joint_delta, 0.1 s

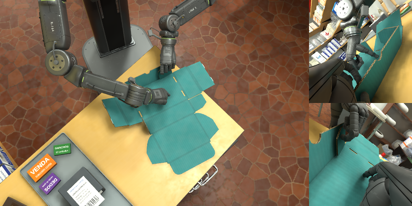R joints 62 22 -74 73 92 -61 -43, 534 -5 10, -7 0 -100, 9 100 -1, 62, tips 13 -10 103, 13 91 103, 5 37 62, -9 34 55, -18 33 50. L joints 37 49 -71 130 3 -57 60, 443 66 36, 31 -17 -94, -83 43 -35, 7, tips 17 -23 91, 18 -48 89, 5 -37 55, -8 -34 50, -18 -34 45. Torso joints 642. Base. Camera 940 -220 1184, -31 16 -94, 42 91 1

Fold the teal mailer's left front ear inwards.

R492497500488504504486485t499507502i500504497m500500500r500500500l500500500 L504508503497508507496504t500503500i501496501m500500500r500500500l500499500 B500500500
